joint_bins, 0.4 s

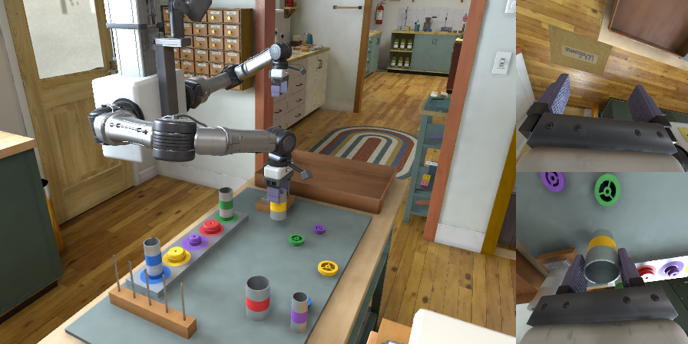R joints 100 30 -107 94 -83 77 72, 556 -130 967, 1 0 -100, -17 -99 0, 49. L joints -8 89 35 113 100 -115 24, 345 517 1135, 0 0 -100, 0 -100 0, 94. Torso joints 460. Base. Camera 878 -1160 1513, -32 86 -40, 93 36 0

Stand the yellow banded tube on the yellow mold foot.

138 177 125 182 121 132 133 120 128 128 128 128 128 128 128 255 128 128 128 128
